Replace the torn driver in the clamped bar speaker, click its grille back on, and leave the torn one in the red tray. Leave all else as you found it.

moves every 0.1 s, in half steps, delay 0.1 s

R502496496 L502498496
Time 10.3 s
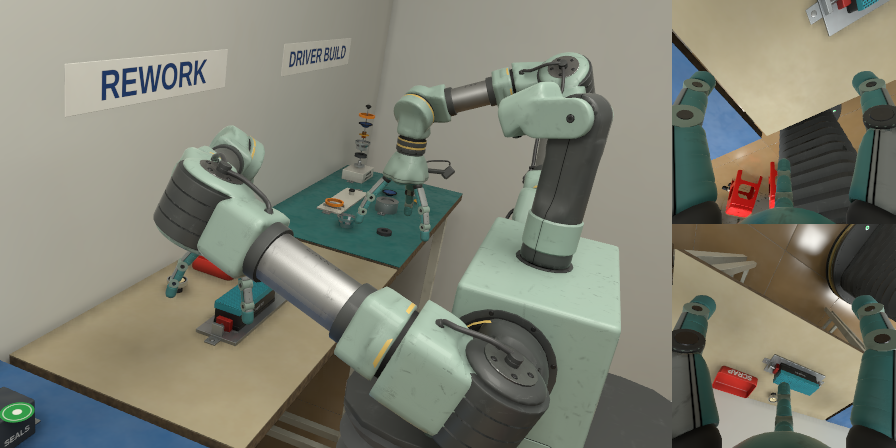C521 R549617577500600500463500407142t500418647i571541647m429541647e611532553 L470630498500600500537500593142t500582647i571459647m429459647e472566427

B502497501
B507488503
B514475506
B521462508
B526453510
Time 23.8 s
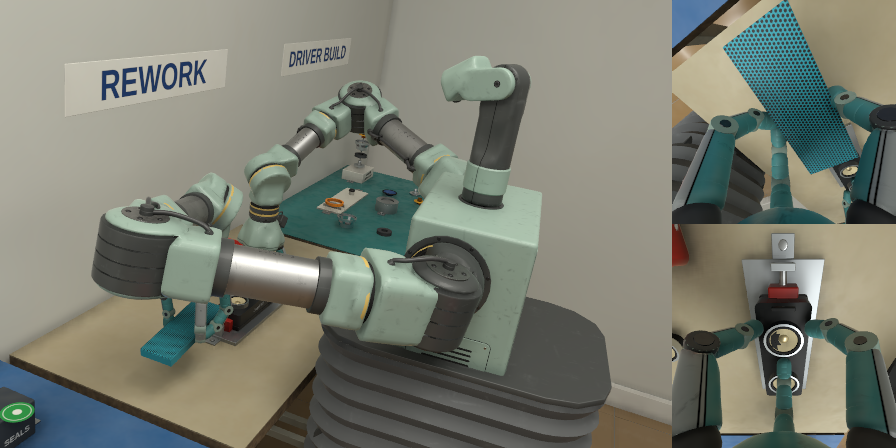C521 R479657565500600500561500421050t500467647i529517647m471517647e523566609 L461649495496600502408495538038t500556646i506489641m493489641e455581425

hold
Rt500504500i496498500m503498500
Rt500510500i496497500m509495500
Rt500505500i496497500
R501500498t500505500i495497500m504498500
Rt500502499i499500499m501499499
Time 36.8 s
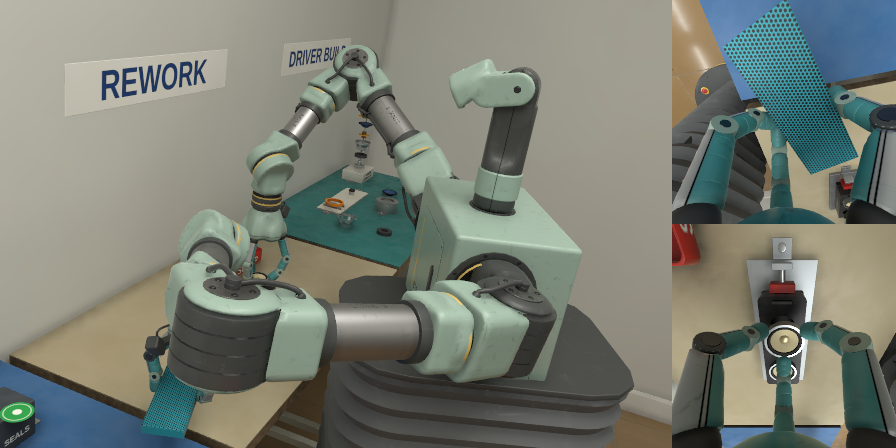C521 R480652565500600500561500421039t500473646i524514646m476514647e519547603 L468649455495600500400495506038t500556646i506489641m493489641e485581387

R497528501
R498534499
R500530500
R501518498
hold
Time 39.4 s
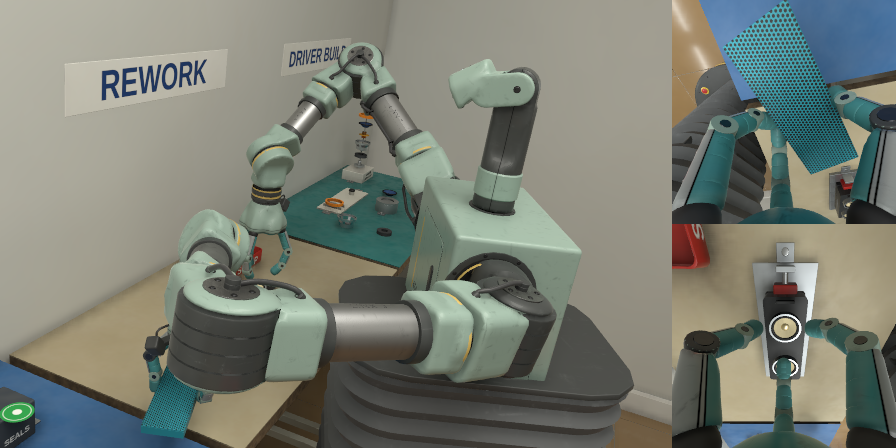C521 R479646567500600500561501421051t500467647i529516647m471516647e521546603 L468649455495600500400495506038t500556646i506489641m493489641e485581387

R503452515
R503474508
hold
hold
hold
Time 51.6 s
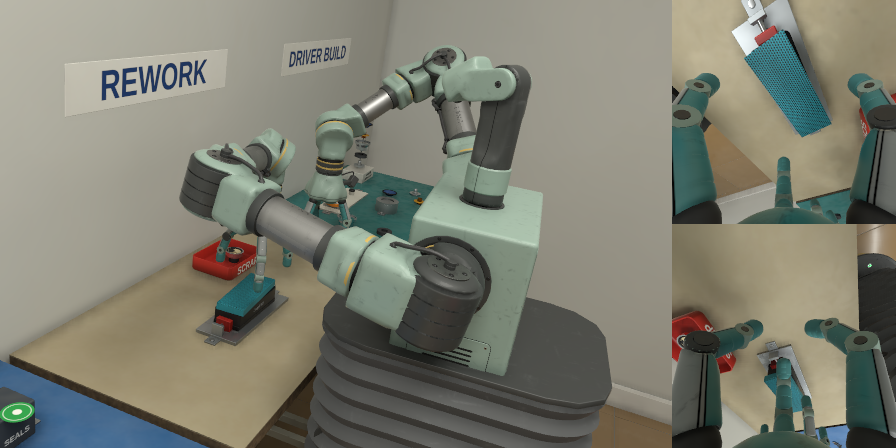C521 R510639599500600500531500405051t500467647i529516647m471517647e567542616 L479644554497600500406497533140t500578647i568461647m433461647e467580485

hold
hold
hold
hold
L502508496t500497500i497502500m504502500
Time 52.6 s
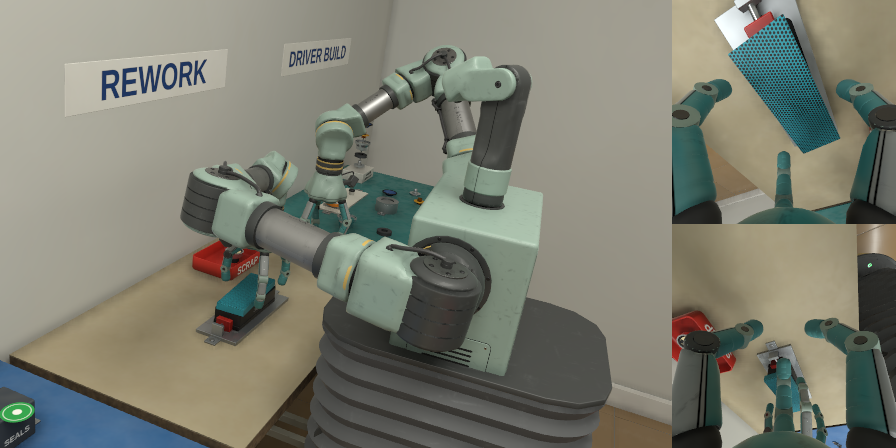C521 R510639599500600500531500405051t500467647i529516647m471517647e567542616 L480654555495600502405495531115t500566647i557467647m444468647e467586486

Lt500495500i490505500m510506500
L502512496t500494500i490505500m510506500
Lt500492500i490506500m510506500
Lt500492500i490506500m510506500
L501498498t500491500i490506500m510506500
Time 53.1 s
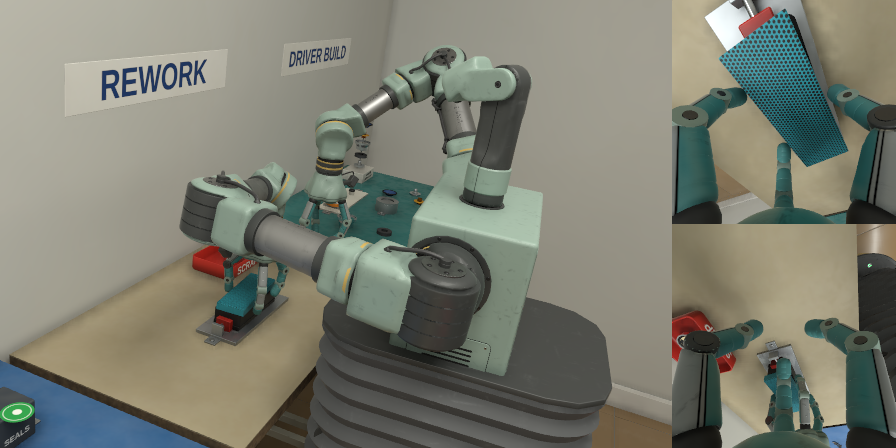C521 R510639599500600500531500405051t500467647i529516647m471517647e567542616 L480659555495600502405495531086t500556647i542475647m459476647e467590486

Lt500492500i490506500m510506500
Lt500504500i489506500m511506500
Li489507500m511507500
Li489507500m511507500
Lt500498499i498502499m502503499
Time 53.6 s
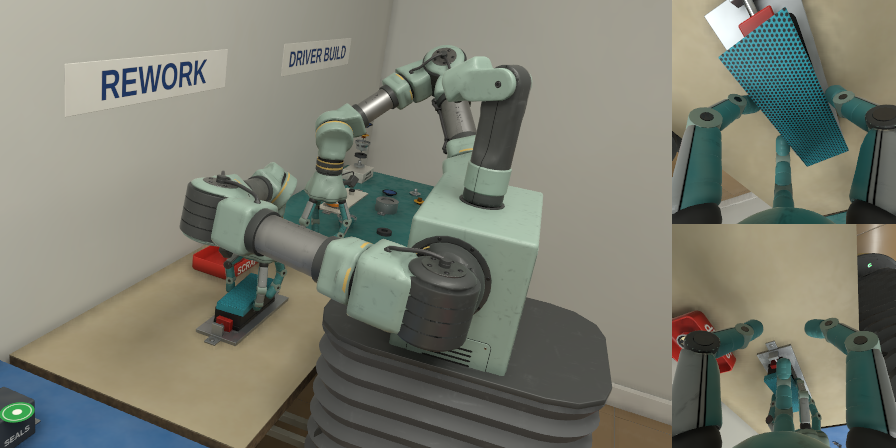C521 R510639599500600500531500405051t500467647i529516647m471517647e567542616 L480659555495600502405495531066t500556647i529483647m471482647e467590486

Lt500481498i483511492m517511492
Lt500466493i469519480m531520480
Lt500458488i461524470m539525470
Lt500459488i469524475m529525476
Lt500456486i480525482m517525484
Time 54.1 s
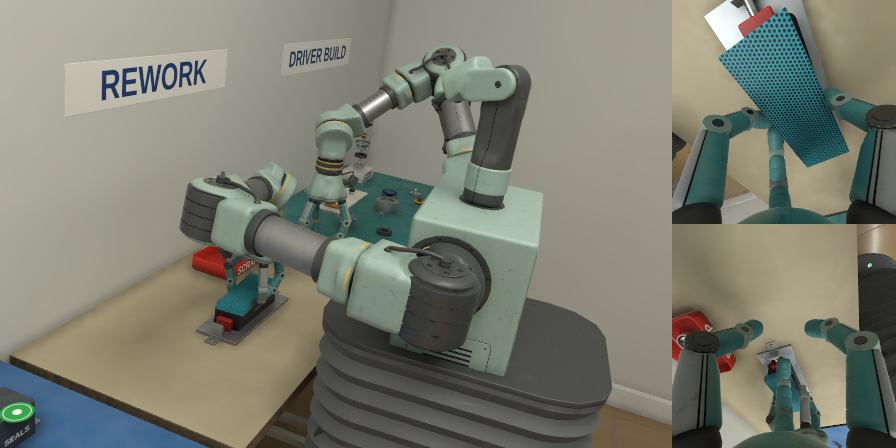C521 R510639599500600500531500405051t500467647i529516647m471517647e567542616 L480659555495600502405495531042t500552646i508484640m494484639e467590486

L501490498t500458488i483526484m513526487
L501488498i484527484
L501484498m512527485
L501482498
L501480498t500458487i485528482m511528485
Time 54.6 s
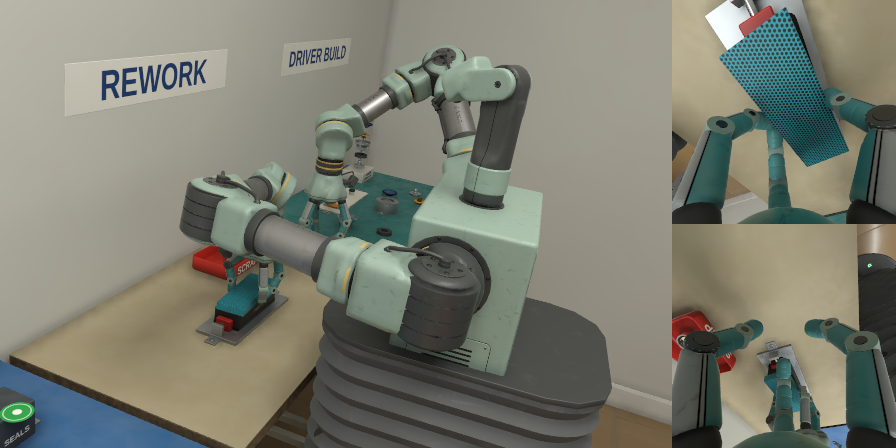C521 R510639599500600500531500405051t500467647i529516647m471517647e567542616 L480659555496600502405495531041t500552646i508485642m494484641e467590486

L501476498i486529482
L501472498m510529485
L501474498t500458488i478523478m519523480
L502476496
L501472498
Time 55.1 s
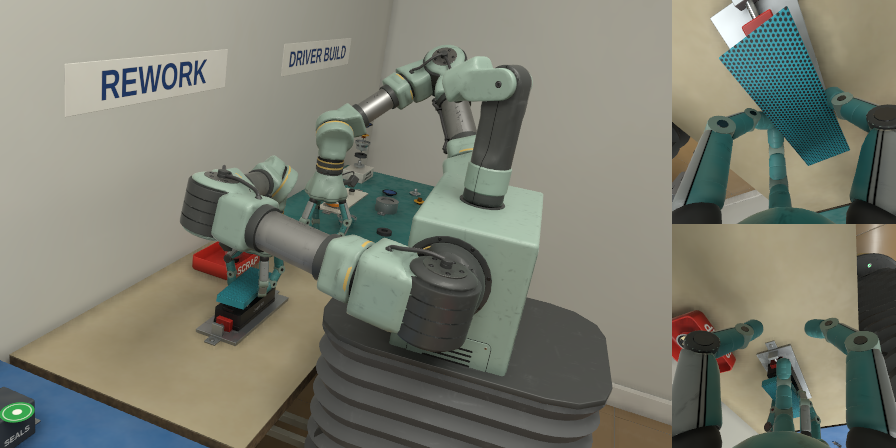C521 R510639599500600500531500405051t500467647i529516647m471517647e567542616 L480655555495600502405495531041t500553646i507486641m494485640e467587486

L502474496i480522481
hold
hold
hold
hold
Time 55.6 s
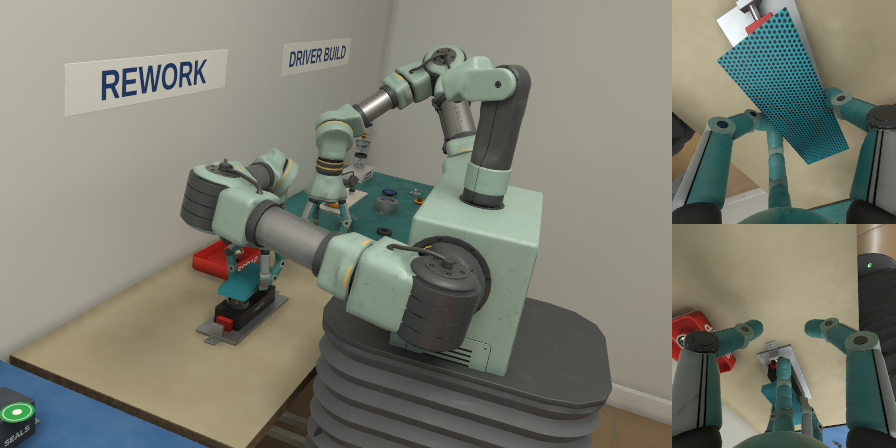C521 R510639599500600500531500405051t500467647i529516647m471517647e567542616 L480652555495600502405495531040t500552646i507485641m495485640e467585486

L500506496505508498500t500460489i483522483m516522483
L501514494509518496500t500466492i488519488m511519488
L500516491509518496500t500469494i491517492m508517492
Lt500472495i494516494m505516494
Lt500474496i496515495m504515495
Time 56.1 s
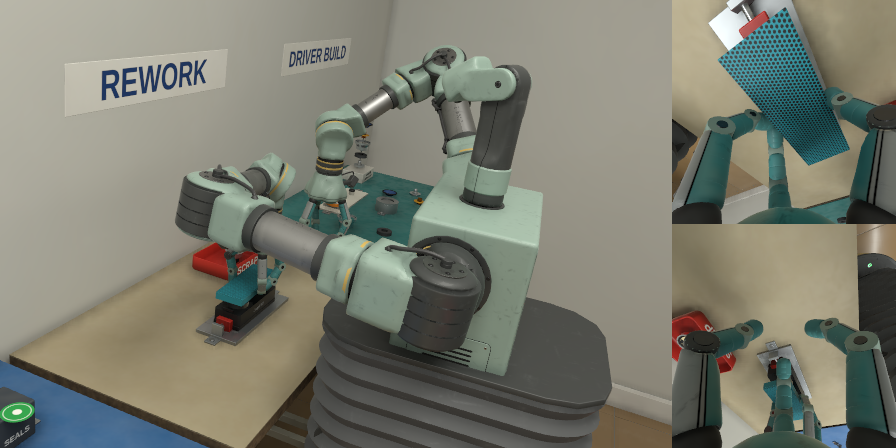C521 R510639599500600500531500405051t500467647i529516647m471517647e567542616 L480654554497600506407495538041t500553646i507485641m494485640e465587483

Lt500475496i497514495m502514496
Lt500476497i497514496
Lt500477497i498513496m501513497
L501498498m500512497
L503508499496500503500t500477497i499512497
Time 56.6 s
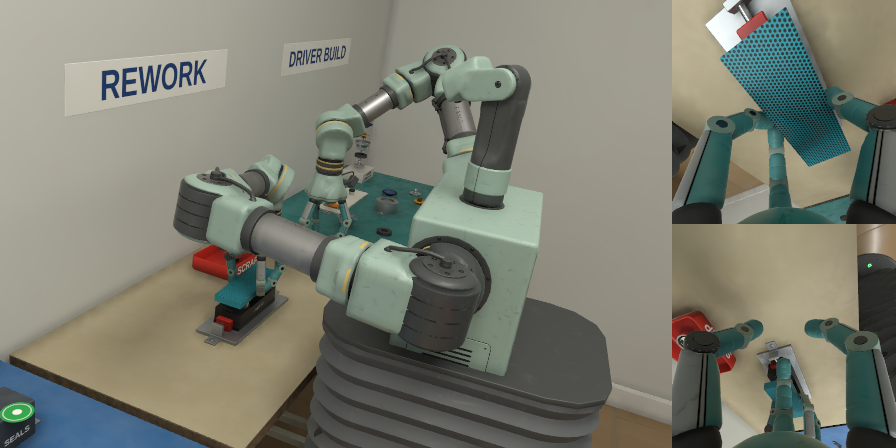C521 R510639599500600500531500405051t500467647i529516647m471517647e567542616 L480654554498600506408495539041t500553646i508485642m494486641e465588482

L503516499492502503500m500511498
L504524497492502503500t500478497
L504524497
L502518496497500501500
hold
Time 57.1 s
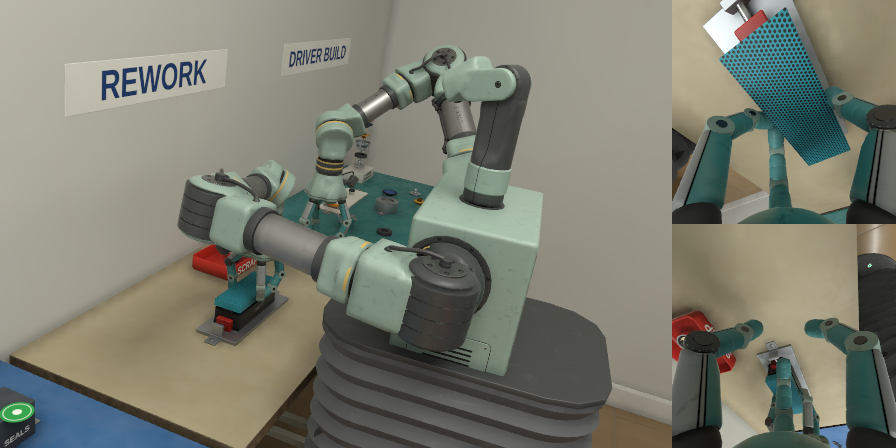C521 R510639599500600500531500405051t500467647i529516647m471517647e567542616 L480658554497600503408496540042t500553646i508485642m493485641e466589485

hold
L501500498
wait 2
L501498498
hold
Li500512498
hold
Lt500487499i500507499m501504499
Lt500498500i500501500m500501500
Lt500501500i501500500m499500500
Lt500503500i502499500m497499500
Lt500503500i504499500m496499500
Lt500505500i510497502m489497502
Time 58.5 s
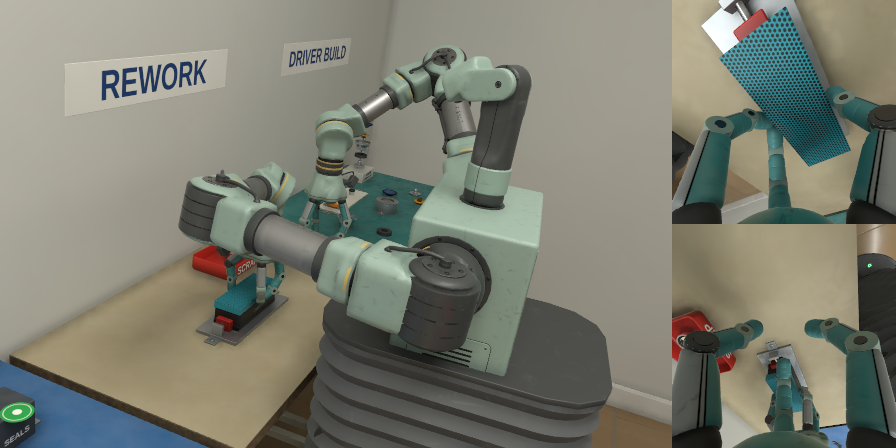C521 R510639599500600500531500405051t500467647i529516647m471517647e567542616 L480658554496600502408496539045t500556646i509484642m493484641e466589485

Lt500513500i531486503m468486504
Lt500513500i539486503m463487505
L502498496t500507500i530490502m470490503
Lt500499500i516497501m483497501
Lt500495500
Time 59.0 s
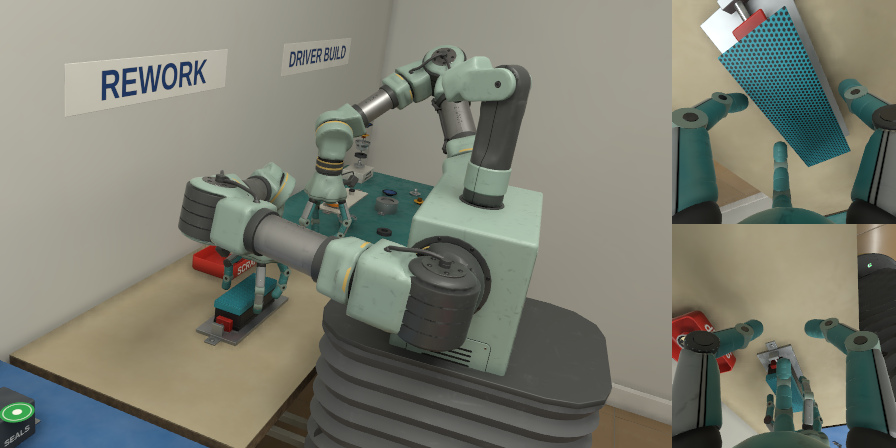C521 R510639599500600500531500405051t500467647i529516647m471517647e567542616 L480659554496600502408496540099t500569646i544471646m458472646e466589485

Lt500493500m496500500
Lt500493500i501501500
Lt500493500
L501486498t500495500
L501462498
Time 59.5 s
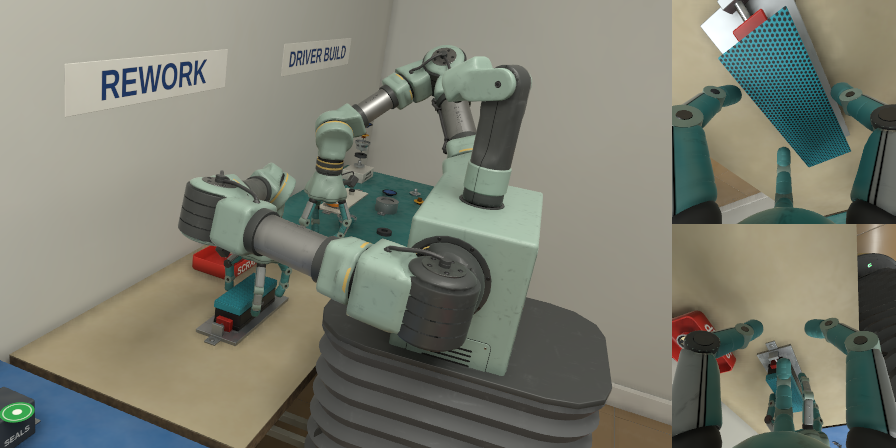C521 R510639599500600500531500405051t500467647i529516647m471517647e567542616 L480659554496600502408496540100t500560646i549472646m451471646e466589485

L490442502
L464440513499498497500
L443456522498498495500
L437480526497496492500
L446498522
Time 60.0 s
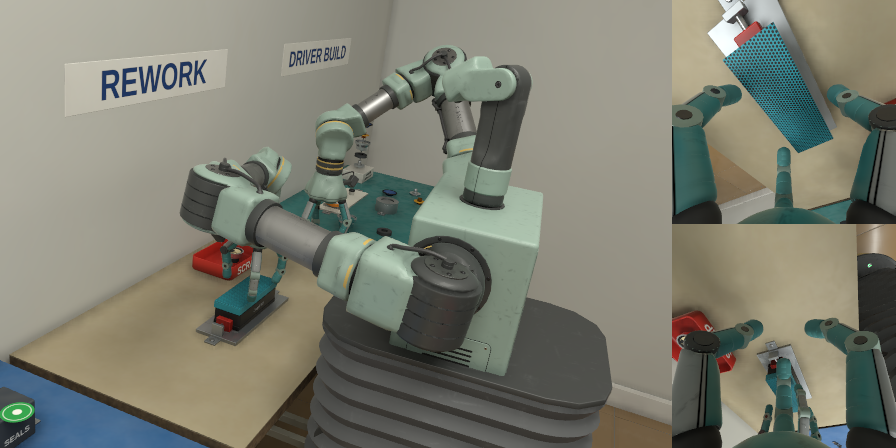C521 R510639599500600500531500405051t500467647i529516647m471517647e567542616 L476651556497600502408497539098t500557646i549472646m451471646e467584486

hold
hold
L496500500500500500500
hold
L501498498
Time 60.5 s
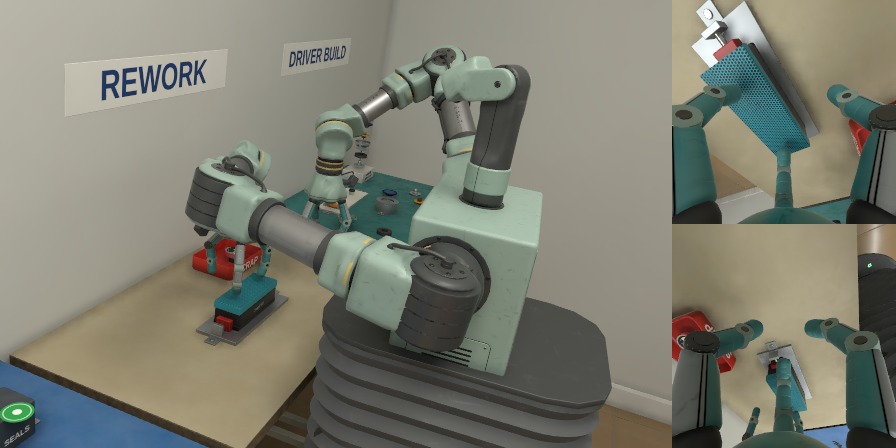C521 R510639599500600500531500405051t500467647i529516647m471517647e567542616 L469651559500600501407500538098t500557646i549472646m451471646e468585488

hold
L502500496
L502508496
L502516496
L502522496
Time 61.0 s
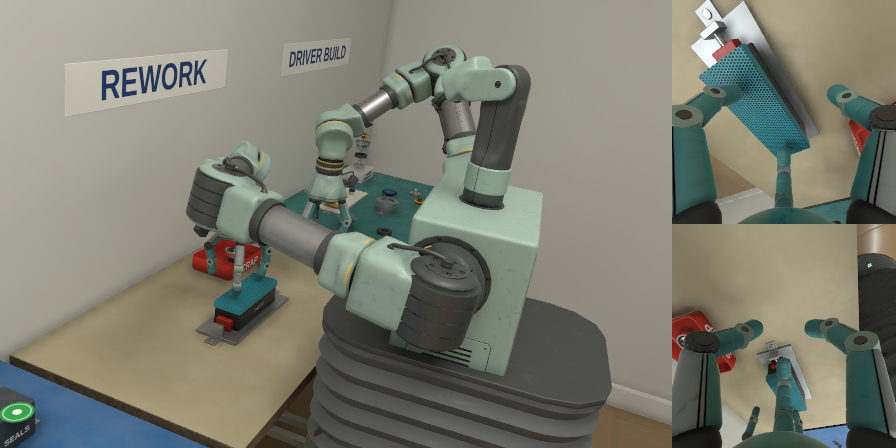C521 R510639599500600500531500405051t500467647i529516647m471517647e567542616 L469652559500600501407500538098t500557646i549472646m451471646e469585488

L501522498
L501522498
L501526498i500500501
L502534496m500500501
L501536498
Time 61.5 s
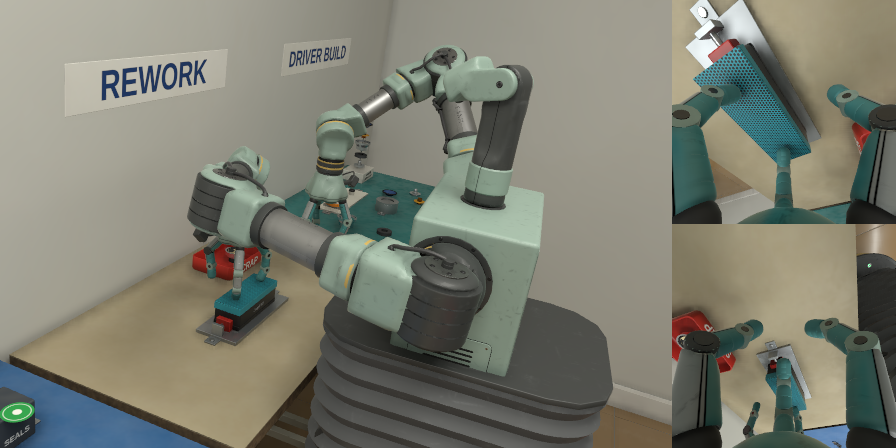C521 R510639599500600500531500405051t500467647i529516647m471517647e567542616 L469654559501600500407501538099t500557646i550472645m451471646e469587489

hold
Li499499503m499500502
hold
hold
L500520496i498499503
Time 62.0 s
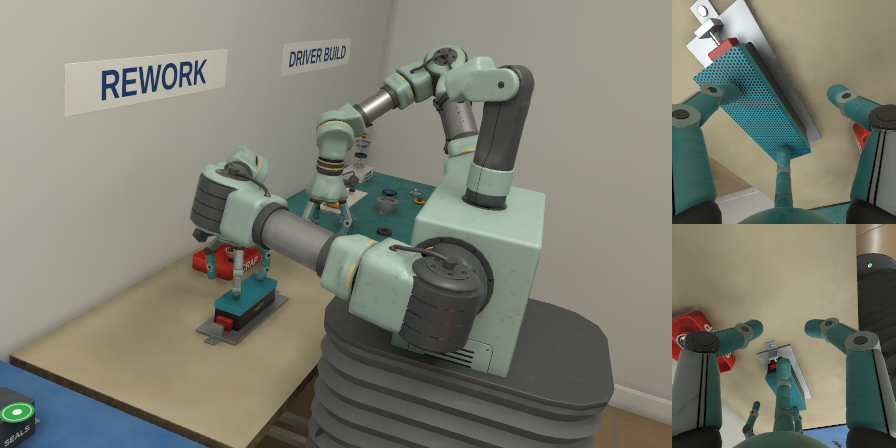C521 R510639599500600500531500405051t500467647i529516647m471517647e566542616 L469654559502600500407502538098t500557646i551472645m452471646e469587490

L500502496m498501502
L501470494m497500502
L503436490i498499502
L509402473
L518382453i500500499m501500499
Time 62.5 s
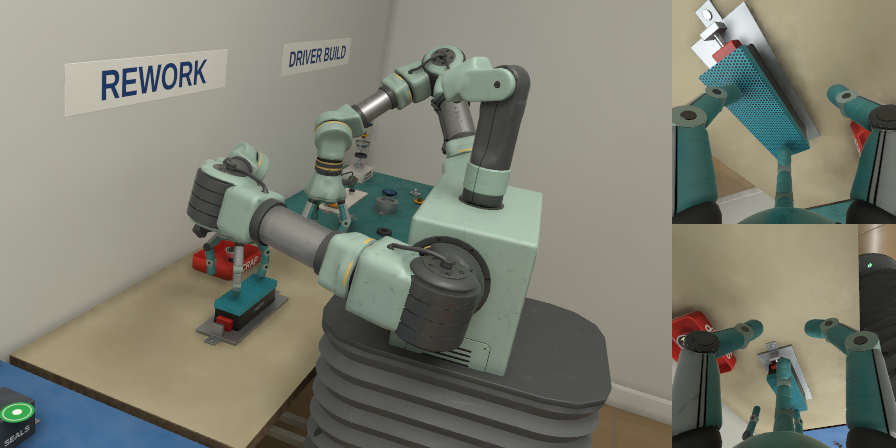C521 R509639599500600500531500405051t500467647i529516647m471517647e567542616 L469650559501600500407501538099t500557646i549471648m449471648e469585489

L522392431
L525412421
L522436426i501501499
L517456441
L510474463
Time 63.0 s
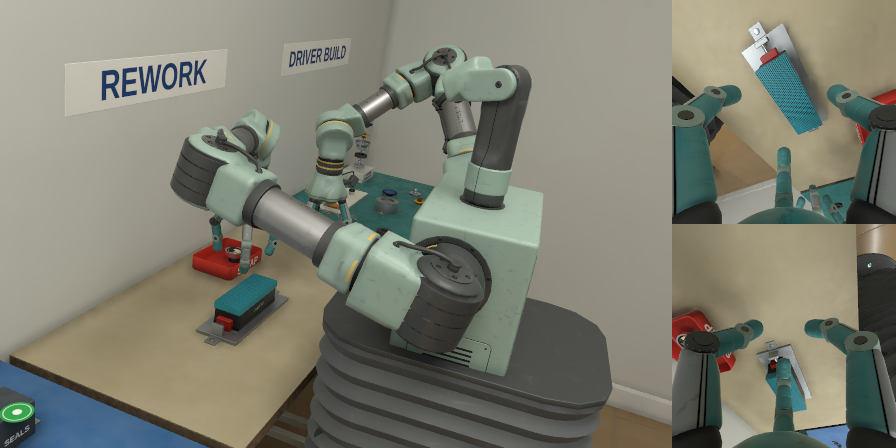C521 R510639599500600500531500405051t500467647i529516647m471517647e567542616 L473632547500600501407500538098t500557646i549471647m450471647e465572477

L507486479
hold
hold
hold
hold
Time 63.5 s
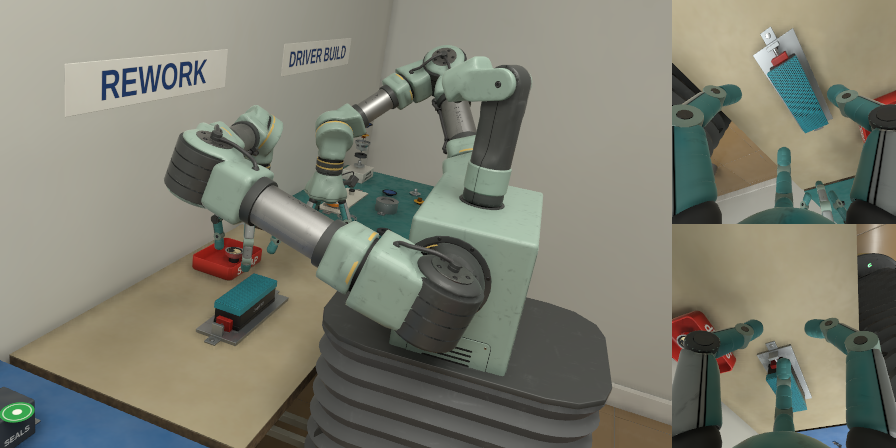C521 R510639599500600500531500405051t500467647i529516647m471517647e567542616 L474630544500600501407500538098t500557646i549472647m450471647e464570473

hold
hold
hold
hold
hold
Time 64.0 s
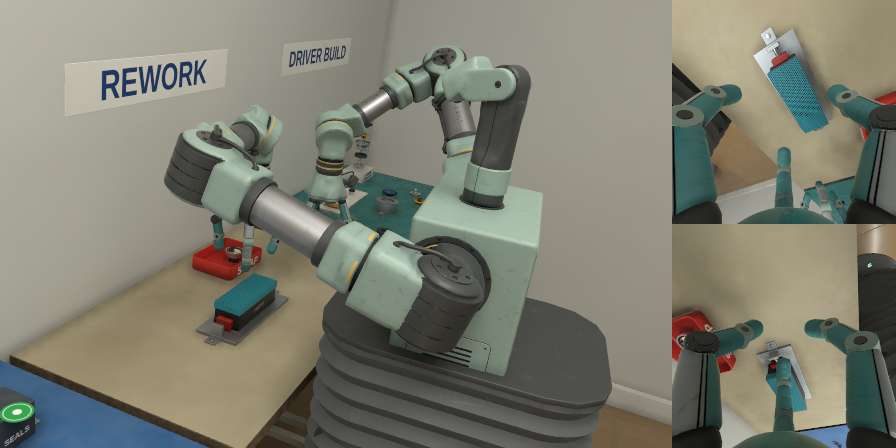C521 R510639599500600500531500405051t500467647i529516647m471517647e567542616 L474630544500600501407500538098t500557646i549472647m450471647e464570473

done
